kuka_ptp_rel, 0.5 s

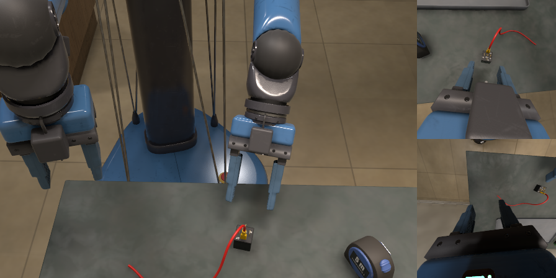R joints -2 16 99 0 -114 2, 518 -197 200, 0 0 -100, 0 100 0, 54. L joints -17 -4 88 9 -43 -13, 524 53 64, 60 -29 -75, -44 -90 0, 54. Torso joints 801. Camera 886 -101 668, -62 15 -77, 22 98 1

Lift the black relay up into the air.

R: PTP_REL {A1 -0.05, A2 -0.17, A3 0.37, A4 -0.02, A5 -0.13, A6 0.04}
L: PTP_REL {A1 -0.81, A2 7.91, A3 -16.47, A4 0.90, A5 8.65, A6 -0.95}
